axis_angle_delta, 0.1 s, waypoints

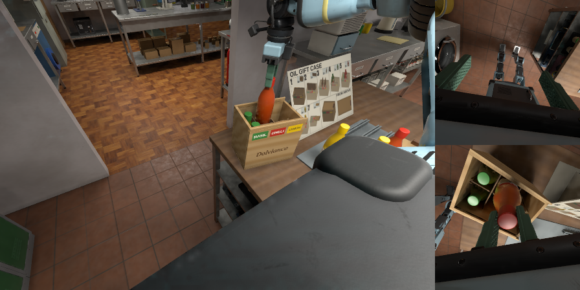R 494 -508 1160, 0 -1 -100, 48 -88 1, 28. L 415 121 1383, 0 0 -100, 0 -100 0, 110. Base. Head -33 44. Camera 95 -45 1437, 60 -39 -70, -54 -84 0

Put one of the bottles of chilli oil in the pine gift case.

right position: -0.1 0.0 -5.1; rotation: 0.19 0.34 0.92 0.5; gripper: 0.0
left position: 0.0 0.0 0.0; rotation: -0.68 -0.60 0.42 0.1
base: -0.1 0.0 0.0
head: 0.2 -0.1
